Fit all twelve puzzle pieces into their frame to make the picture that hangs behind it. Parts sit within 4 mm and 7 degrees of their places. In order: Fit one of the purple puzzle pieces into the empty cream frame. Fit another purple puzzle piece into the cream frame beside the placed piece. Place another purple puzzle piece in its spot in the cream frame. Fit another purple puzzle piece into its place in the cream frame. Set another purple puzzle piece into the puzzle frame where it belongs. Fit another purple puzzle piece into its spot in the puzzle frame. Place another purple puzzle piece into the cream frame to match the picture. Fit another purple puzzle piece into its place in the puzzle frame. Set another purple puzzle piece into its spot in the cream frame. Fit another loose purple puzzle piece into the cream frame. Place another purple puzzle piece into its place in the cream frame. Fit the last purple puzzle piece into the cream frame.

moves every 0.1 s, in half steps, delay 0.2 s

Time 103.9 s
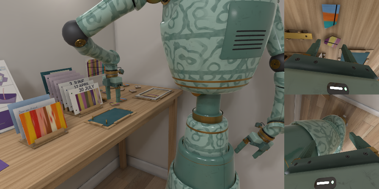C516 R628644465457587526590539517110e643525447 L460577495500600500572500431069e441493432

hold
L501510502500500500495
L501520502500498500500
L500522500
L500518500
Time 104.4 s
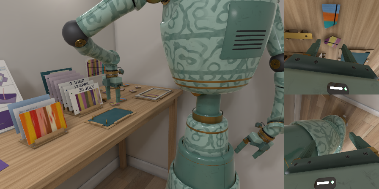C516 R628644465457587526590539517110e643525447 L460579496500600500572500431064e441494432

L500512500
L500504500500500500481
hold
L500496500
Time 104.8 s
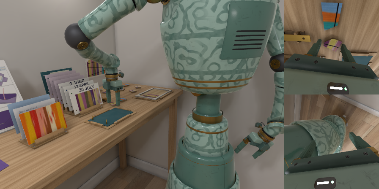C516 R628644465457587526590539517110e643525447 L460582496500600500573500432051e442495433

L500474500
L500452500501498502496
L506450506509492507500
L515458514519482512500
